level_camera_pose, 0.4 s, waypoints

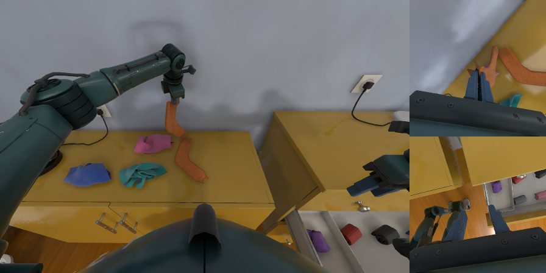R 383 315 148, 0 100 9, 100 0 -1, 45. L -138 302 556, -19 91 37, 44 41 -80, 4. Base. Head 0 43. Camera 797, 0 68 73, 100 0 0
R596579287500600509600500499045 L466576389481591537544541420004 B500500500 E500500

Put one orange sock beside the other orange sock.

L479602362485594529548533419003
